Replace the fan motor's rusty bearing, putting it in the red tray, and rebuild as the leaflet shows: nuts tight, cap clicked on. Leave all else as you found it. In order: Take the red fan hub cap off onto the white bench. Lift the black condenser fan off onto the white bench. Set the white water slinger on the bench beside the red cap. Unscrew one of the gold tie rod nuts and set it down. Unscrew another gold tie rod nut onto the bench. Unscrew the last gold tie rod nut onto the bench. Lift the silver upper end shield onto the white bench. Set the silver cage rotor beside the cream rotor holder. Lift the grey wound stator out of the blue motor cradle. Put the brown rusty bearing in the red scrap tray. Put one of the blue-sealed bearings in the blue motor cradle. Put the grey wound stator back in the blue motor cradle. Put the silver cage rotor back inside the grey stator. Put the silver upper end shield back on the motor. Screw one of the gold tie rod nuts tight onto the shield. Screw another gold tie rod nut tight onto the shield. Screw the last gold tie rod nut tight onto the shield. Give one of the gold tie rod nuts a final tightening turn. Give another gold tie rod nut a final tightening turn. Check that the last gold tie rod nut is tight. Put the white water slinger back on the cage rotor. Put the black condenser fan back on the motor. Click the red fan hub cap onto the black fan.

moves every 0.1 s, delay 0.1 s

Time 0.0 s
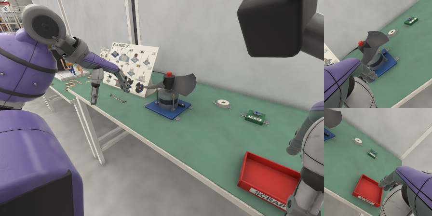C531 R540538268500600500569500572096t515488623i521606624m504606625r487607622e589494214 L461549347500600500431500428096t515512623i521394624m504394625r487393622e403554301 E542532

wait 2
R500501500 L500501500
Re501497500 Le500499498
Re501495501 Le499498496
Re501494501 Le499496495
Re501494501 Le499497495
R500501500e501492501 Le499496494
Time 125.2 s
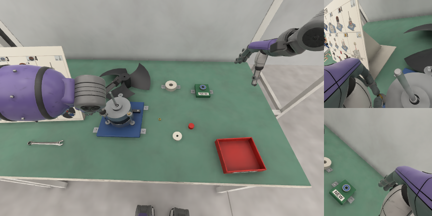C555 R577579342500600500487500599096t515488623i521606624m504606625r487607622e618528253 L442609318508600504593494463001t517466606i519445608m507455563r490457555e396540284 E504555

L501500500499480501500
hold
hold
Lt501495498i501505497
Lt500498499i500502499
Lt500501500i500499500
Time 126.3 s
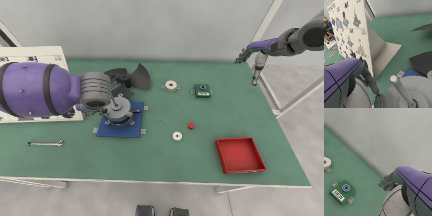C555 R577579342500600500487500599096t515488623i521606624m504606625r487607622e618528253 L442609319507600500575495434007t517469606i518439608m507456566r490458558e392538280 E504555

L499500501500553500500m500500506r500502506
L500499502500553499500m500500505r500501505
L501499502500554499500t501499500m500501504r500501504
L501500501500553499500m499501503
L500500501500548499500e490488477
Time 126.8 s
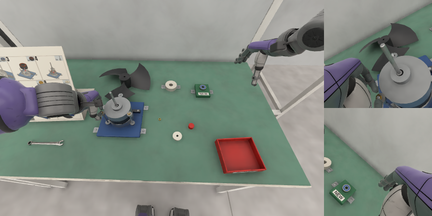C555 R577579342500600500487500599096t515488623i521606624m504606625r487607622e619528253 L443609319504600494498494400006t518468606i518438608m506457573r490460565e379532261 E504555

L500500502500544499500r500500501
L501499502500540499500
L502500501500537499500
L501500501500536499500
L501499502501536499500
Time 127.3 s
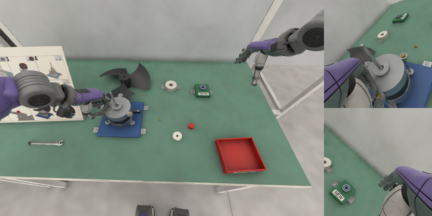C555 R577579342500600500487500599096t515488623i521606624m504606625r487607622e619528253 L443609320500600492433494426005t518468606i518438608m506457574r490460566e378529259 E504555

L501499501501537499500
L502500500500537500500
L503500500500541500500
L503500499500547500500
L503500499500552500500
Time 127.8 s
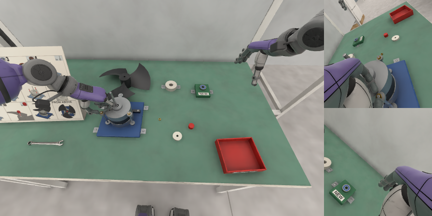C555 R577579342500600500487500599096t515488623i521606624m504606625r487607622e619528253 L444609320495600495401494488005t518468606i518438608m506457574r490460566e383530268 E504555

L502500499499554500500
L502500498499554500500
L501500498500555500500e527503535
L500501497500554501500
L500500498500554501500
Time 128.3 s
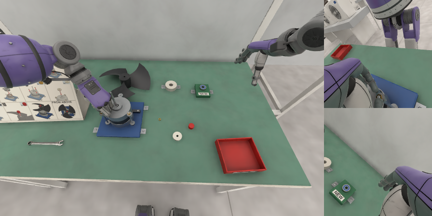C555 R577579342500600500487500599096t515488623i521606624m504606625r487607622e619528253 L444609319494600501434495575005t518468606i518438608m506457574r490460566e395533285 E504555

L500500498500553501500e525498525
L499500498500553502500
L498500498501554502500e522491519
L498500499501553501500
L498500499500549501500
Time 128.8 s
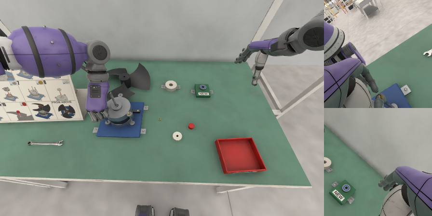C555 R577579342500600500487500599096t515488623i521606624m504606625r487607622e618528253 L444609318497600507532494595005t518468606i518438608m506457574r490460566e406531294 E504555

L498501499500541501500e508494506
L499500500500528501500
L500500500500512500500
L500500499500503500500
hold
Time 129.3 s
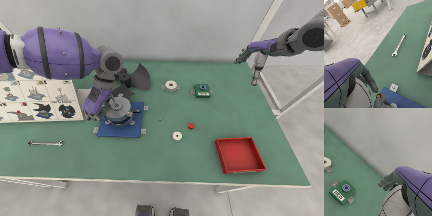C555 R577579342500600500487500599096t515488623i521606624m504606625r487607622e618528253 L444609318499600507561495579005t518468606i518438608m506457574r490460566e408529296 E504555

hold
Lt500495500i501505500
hold
Li501505500
L500501500500499500500t500502500i500505500
Li500505500
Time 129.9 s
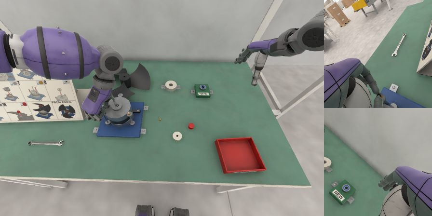C555 R577579342500600500487500599096t515488623i521606624m504606625r487607622e618528253 L444609318499600507561495579000t518465607i519444608m506457574r490460566e408529296 E504555

L500501500500498500500t500501499i500501499
L500500501500492500500t500498499i500502498m500499500r500500499
L501500501500483500500t500495498i501504497m500500497r500500497
L501500501500470500500t500494498i501505497
L502500501500458500500i501506497m500500497r500500497e493504495
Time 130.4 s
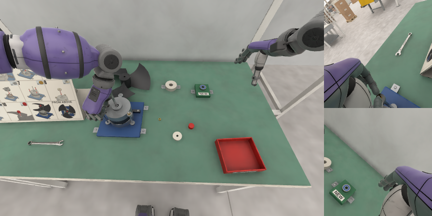C555 R577579342500600500487500599096t515488623i521606624m504606625r487607622e618528253 L444609318498600507546495589000t518465606i519445608m506457572r490460564e407530295 E504555

L501500502500453500500i501507496m500500497r500500497
L501500502500453500500t500494497m500500497r500500497
L501500502500453500500m500500497r500500497e482502485
L500500502500452500500
L500500502500452500500m500500497r500499497
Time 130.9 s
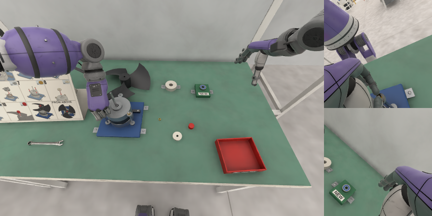C555 R577579342500600500487500599096t515488623i521606624m504606625r487607622e619528253 L444609319492600502456495589000t518465606i519445608m506457567r490460559e400532289 E504555

L499500502501453499500e476499476
L499500502501452499500m500500497
L499500502500452500500m500499498r500499499
L498500502500452500500
L498500502500453500500e479494468
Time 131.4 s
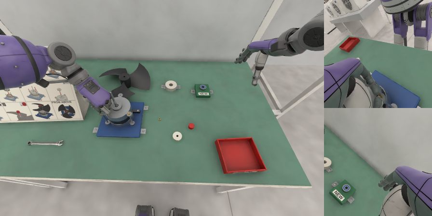C555 R577579342500600500487500599096t515488623i521606624m504606625r487607622e619528253 L444608319493600496405494532000t518465606i519445608m506456563r490458557e387531275 E504555

L498500501501453500500m500499499r500499499
L497500501501453500500
L497500500500456500500
L497500500500460500500
L498501499500463500500
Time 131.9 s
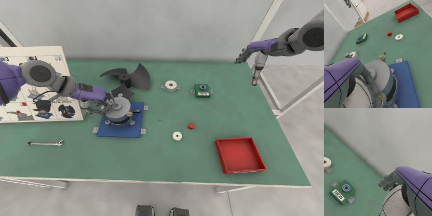C555 R577579342500600500487500599096t515488623i521606624m504606625r487607622e618528253 L443608320498600492416494447000t518465606i519445608m506455562r490457556e379529261 E504555

L498500499501464500500
L498501499500464500500
L498501499500463500500
L498501498500462500500
L499500498500459500500
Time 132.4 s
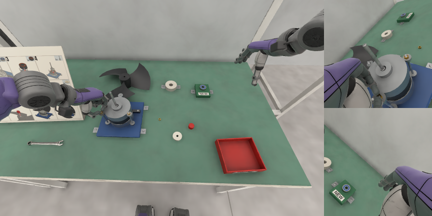C555 R577579342500600500487500599096t515488623i521606624m504606625r487607622e618528253 L443608320503600492460494409000t517465606i519445608m506455562r490457556e378530257 E504555

L499500498500455500500
L499500498501452500500e512507527
L499500498501451501500
L500500498500452501500
L500500498499451501500
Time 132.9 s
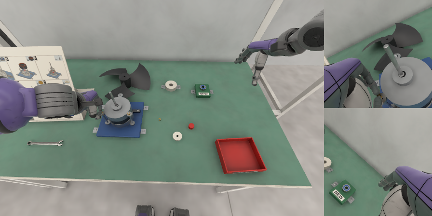C555 R577579342500600500487500599096t515488623i521606624m504606625r487607622e619528253 L442608319508600498548495412000t517465606i519445608m506455562r490457556e384535270 E504555

L501500498499452501500e526511537
L501500498499451501500
L501500498499454501500
L502500499499462501500
L502500499499472501500e516506515
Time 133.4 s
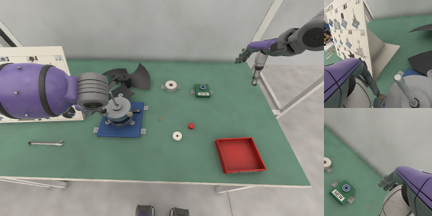C555 R577579342500600500487500599096t515488623i521606624m504606625r487607622e618528253 L442608318507600504596494474000t517465606i519445608m506455562r490457556e396541284 E504555

L501500500499485501500
hold
hold
hold
L500501500500501500500t501496498i501504498
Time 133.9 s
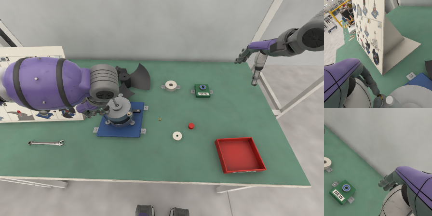C555 R577579342500600500487500599096t515488623i521606624m504606625r487607622e618528253 L443609318506600505599495487000t517465606i519445608m506455562r490457556e399542286 E504555

Lt500499500i500501500
Lt500501500i500499500
L500501501500504500500t500502500i500498500
L500501501500522500500t500503500i500497500
L499501501500541500500t500504500i499495500m500500501r500500501
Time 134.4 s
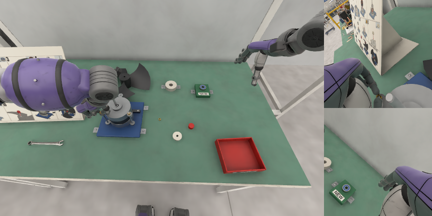C555 R577580342500600500487500599096t515488623i521606624m504606625r487607622e618528253 L443609319507600503594495467004t517468606i519443608m506455562r490457556e397541284 E504555

L498500501500550500500t500501500i499495500m500501505r500501505
L498500501500554500500m500502507r500503506e471484466
L500500502500553500500m500502508r500502507
L501500502500553500500m500500506r500501505
L500499502500554499500m500500502r500500504
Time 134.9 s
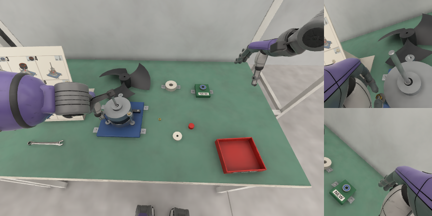C555 R577579342500600500487500599096t515488623i521606624m504606625r487607622e618528253 L442609319506600496536494407006t517468606i518438608m506457571r490460564e383534268 E504555

L500499501500552499500m500500502
L500499502500549499500m500500502e489489475
L501500501500544499500
L501500502500540499500
L501500501500538499500
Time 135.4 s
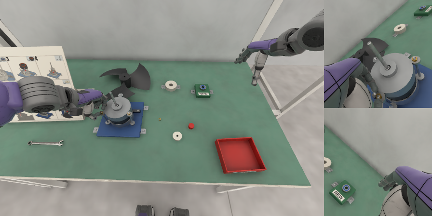C555 R577579342500600500487500599096t515488623i521606624m504606625r487607622e618528253 L443609319501600492454493411006t517468606i518438608m506457574r490460566e378530257 E504555

L501499502500536499500e502494507
L501499502501536499500
L501500502501536500500
L502500500500536500500
L503500499499540499500
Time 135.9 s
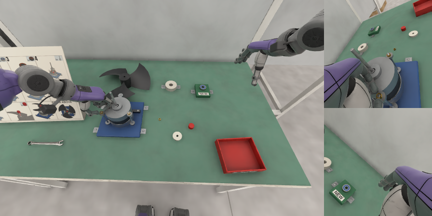C555 R577579342500600500487500599096t515488623i521606624m504606625r487607622e618528253 L443609320497600493410494457006t517468606i518438608m506457574r490460566e380529263 E504555

L503500499499547499500
L503500499500552500500
L502500499500553500500e522504536
L502500498500554500500
L501500498500554500500
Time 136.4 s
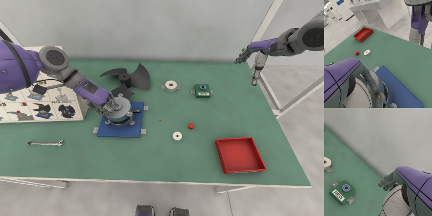C555 R577579342500600500487500599096t515488623i521606624m504606625r487607622e619528253 L444608319494600499415495552006t517468606i518438608m506457574r490460566e390531279 E504555

L501500498500554501500e528500532
L500500498500554501500
L499499498500554501500
L499501497500554502500e524497521
L499501498501554502500
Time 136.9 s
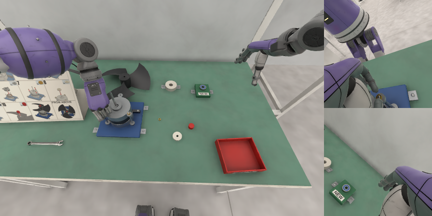C555 R577579342500600500487500599096t515488623i521606624m504606625r487607622e619528253 L444609318495600504485495599006t517468606i518438608m506457574r490460566e403531292 E504555

L498500499501553501500
L498500499500550501500e512494509
L498500499500540501500
L499500500500528501500
L499500500
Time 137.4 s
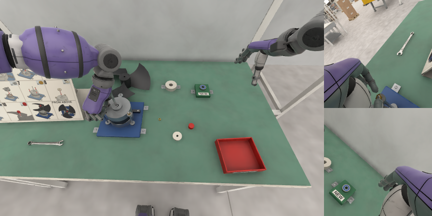C555 R577579342500600500487500599096t515488623i521606624m504606625r487607622e618528253 L444609318499600507561495579006t517468606i518438608m506457574r490460566e408529296 E504555

hold
L500500500500500500500
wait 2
Lt501495500i501505500
hold
Lt500496500i500505500
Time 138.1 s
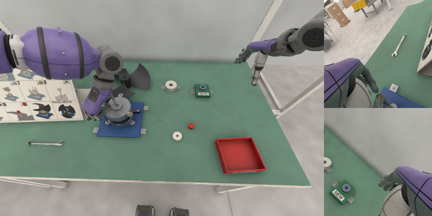C555 R577579342500600500487500599096t515488623i521606624m504606625r487607622e618528253 L444609318499600507561495579001t518465607i519442608m506457574r490460566e408529296 E504555

L500500500500499500500t500502500i500505500
Lt500503500i501505500
L499501500500498500500t500501499i500501499
L500500500500492500500t500498499i500502498m500499499r500500499
L501500501500483500500t500497499i500502498m500500497r500500497
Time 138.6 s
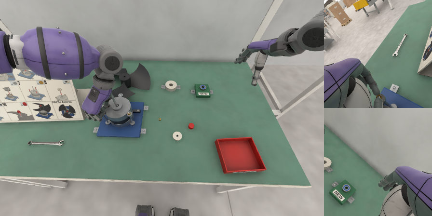C555 R577579342500600500487500599096t515488623i521606624m504606625r487607622e618528253 L444609318498600507554495584000t518466606i519445608m506456573r490460565e408529296 E504555

L501500501500471500500t500497499i500503498m500500497e497501498
L501500501500460500500i501504498m500500497r500500497
L501500502500454500500m500500497r500500497
L501501502500452500500m500500497r500500497
L501501502500453500500m500500497r500499497e483502486
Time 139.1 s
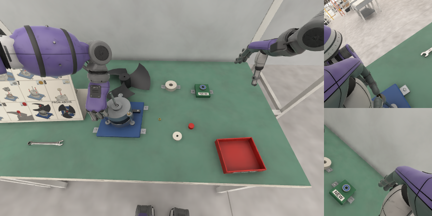C555 R577579342500600500487500599096t515488623i521606624m504606625r487607622e618528253 L444609319494600505491495599000t517466606i519445608m506457568r490460561e404532293 E504555

L500501502500453500500
L500501502500453500500t500497499m500499498
L499500502501453500500e476499476
L499500502501453499500
L499500502501453499500
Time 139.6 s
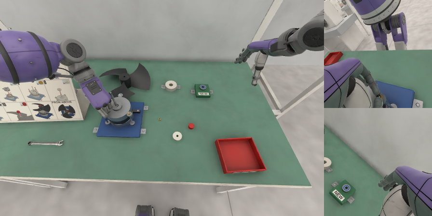C555 R577579342500600500487500599096t515488623i521606624m504606625r487607622e618528253 L444608319492600499419494559000t517466606i519445608m506456566r490459559e392531282 E504555

L498501502500453499500e478497470
L498501502500453500500
L498501502500453500500
L497501501501453500500
L497501500501456500500
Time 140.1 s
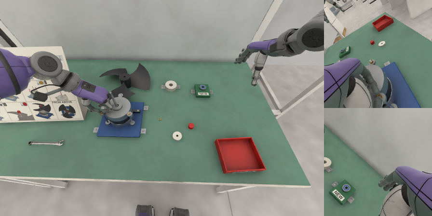C555 R577580342500600500487500599096t515488623i521606624m504606625r487607622e618528253 L443609320496600493405494470000t517465606i519445608m506455566r490459559e382530267 E504555

L497501500501459500500
L498501499500462500500
L498501499500464499500
L498501498500465500500
L498501498501464500500
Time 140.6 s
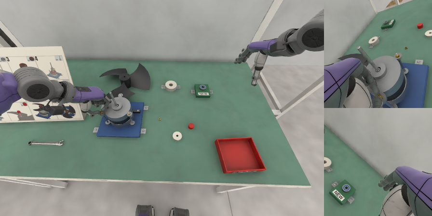C555 R577580342500600500487500599096t515488623i521606624m504606625r487607622e618528253 L443609320501600492444494417000t517465606i519445608m506455566r490459559e378530258 E504555

L499501498501463500500
L499501498500460500500
L499500498500457500500e506505515
L499500498501455501500
L499500498501453501500
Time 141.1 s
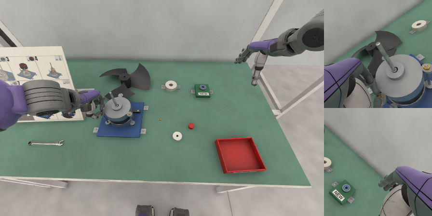C555 R577579342500600500487500599096t515488623i521606624m504606625r487607622e619528253 L442608319506600495509494401000t517465606i519445608m506455566r490459559e380532262 E504555

L500500498500453501500
L500501498500453500500e523510538
L501501498500453501500
L501500498499454501500
L502500498499453501500t501496498i500503499r500499499
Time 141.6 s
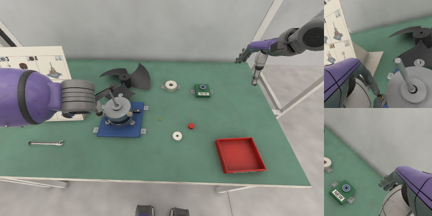C555 R577579342500600500487500599096t515488623i521606624m504606625r487607622e618528253 L442608319508600502585494447000t517466606i519445608m506456565r490459559e390538279 E504555

L502500499499453501500e526512527
L502500499499456501500
L502500499499463501500
L502501499499475501500
L501501500
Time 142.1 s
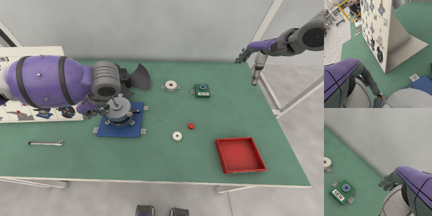C555 R577579342500600500487500599096t515488623i521606624m504606625r487607622e618528253 L443608318505600506600495505000t517465606i519445608m506456565r490458558e400543287 E504555

L500501500500498500500
L500501500500500500500
hold
hold
L500498500
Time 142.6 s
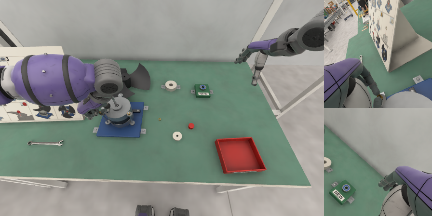C555 R577579342500600500487500599096t515488623i521606624m504606625r487607622e618528253 L443608318505600506600495508000t517465606i519445608m506456565r490458558e401544288 E504555

L500496501
L500494501
L500494500
L500493499
L501492499500501500500t501497499m500500501r500500501
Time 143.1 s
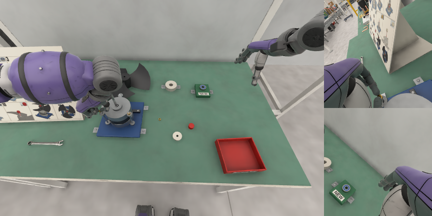C555 R577579342500600500487500599096t515488623i521606624m504606625r487607622e618528253 L443605318505600506600495508000t517465606i519445608m506456565r490458558e400543288 E504555

L503487497500504500500r500501502e499491502
L506484494500508500500m500501502e499487503
L514489486500516500500e501484504
L521496479499524500500e504489505
L526499477499531500500e506495506
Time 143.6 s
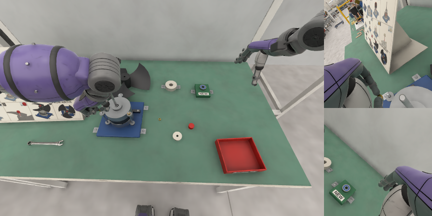C555 R577579343500600500487500599096t515488623i521606624m504606625r487607622e619528253 L448600313506600505599495485000t518465606i519445608m506457567r490459560e401537289 E504555

L527501480499533500500e507501507
L530500487500535500500e509500508
L531500495500536500500t500496498e510497509
L533500503500537500500i501504498m500499499e510494509
L532501508500536499500r500499499e508493507
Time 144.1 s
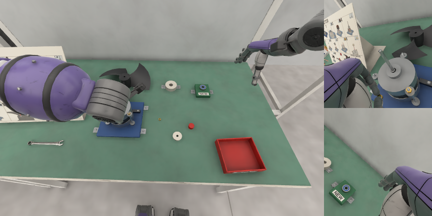C555 R577579342500600500487500599096t515488623i521606624m504606625r487607622e618528253 L464600307507600500571495429000t518465606i519445608m506456567r490459560e406536293 E504555

L532499510500536499500e505491505
L531500508500536499500m500500499e502492502
L529500505500536499500r500500499e498496499
L528500504500537499500
L528500504500537500500
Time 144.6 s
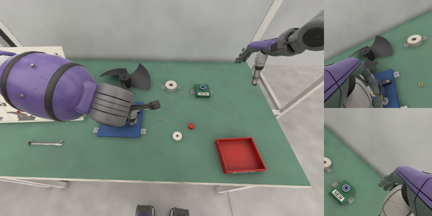C555 R577579342500600500487500599096t515488623i521606624m504606625r487607622e618528253 L481600310505600495506494400000t518465606i519445608m506456566r490458558e407532295 E504555

L528499505500536499500
L529502506500536499500e501491501
L528506507500534499500e504492503
L526518507500532499500e508501505
L522532506499526499500e511512506
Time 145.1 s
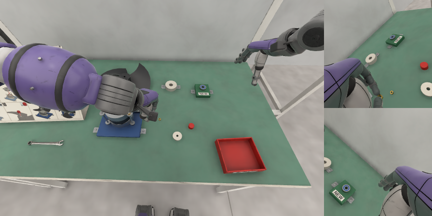C555 R577579342500600500487500599096t515488623i521606624m504606625r487607622e618528253 L494604312501600493451495413000t518465606i519445608m506456566r490458558e409530297 E504555

L513544504499515499500e511523505
L506550502500506499500e509530501
L500548500500501499500e506531498
L499539500e505526497
L499529500
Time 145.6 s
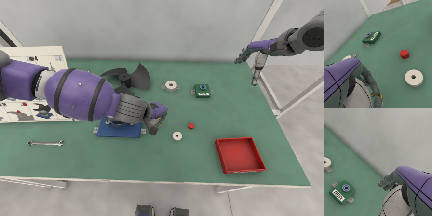C555 R577579342500600500487500599096t515488623i521606624m504606625r487607622e619528253 L498628313500600492439494421000t518465606i519445608m506456566r490458558e414543297 E504555

L500518501
L500511501t500497499i500503499m500500501r500500501
L500507500
L500504500m500500502r500501502
hold
